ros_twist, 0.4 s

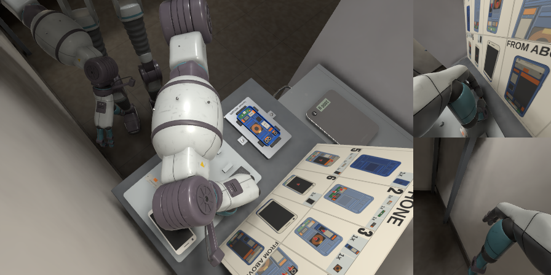R 337 -122 573, 1 1 -100, 82 -57 0, 119, tips 21 -14 152, 30 130 154, 6 130 154. L 800 153 844, 8 2 -100, 17 -99 -1, 0, tips 24 -44 133, 27 -73 135, 9 -54 88. Base. Camera 832 25 1482, -33 19 -93, 38 92 5

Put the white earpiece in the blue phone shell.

right_twist: {linear: {x: 0.000, y: 0.000, z: 0.000}, angular: {x: 0.00, y: 0.00, z: 0.00}}
right_gripper: {position: 0.119}
right_thumb: {thumb_x: 0.000, thumb_y: 0.000, thumb_z: 0.000}
right_index: {index_x: 0.000, index_y: 0.000, index_z: 0.000}
right_middle: {middle_x: 0.000, middle_y: 0.000, middle_z: 0.000}
left_twist: {linear: {x: -0.004, y: 0.007, z: 0.041}, angular: {x: 0.00, y: 0.00, z: -0.03}}
left_gripper: {position: 0.000}
left_thumb: {thumb_x: 0.000, thumb_y: 0.000, thumb_z: 0.000}
left_index: {index_x: 0.000, index_y: 0.003, index_z: -0.001}
left_middle: {middle_x: 0.000, middle_y: 0.000, middle_z: -0.010}
cmd_vel: {linear: {x: 0.000, y: 0.000}, angular: {z: 0.000}}
